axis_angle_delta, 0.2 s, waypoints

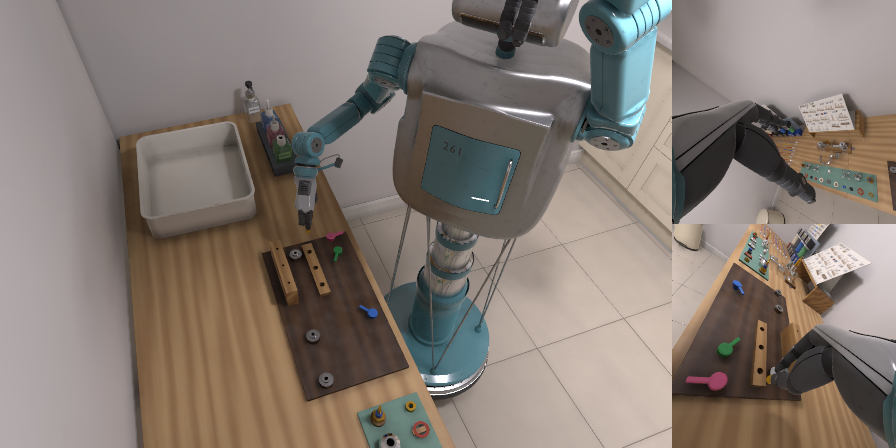R 237 -368 103, 6 2 -100, 94 33 6, 0, tips 15 38 124, 17 55 126, 7 43 66. L 416 60 867, 18 0 -98, -98 0 -18, 96, tips 15 12 123, 21 -106 124, 4 -106 125. Base. Camera 1007 134 1133, -59 -31 -75, -47 88 0

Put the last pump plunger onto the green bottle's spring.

right position: -4.4 -4.2 1.1; rotation: -0.07 0.12 -0.99 3.5; gripper: 0.0; thumb: 0.2 1.0 -0.3; index: 0.1 -0.9 -0.3; middle: 0.0 0.0 -0.1
left position: 0.0 0.0 0.0; rotation: 0.63 -0.77 0.06 0.1
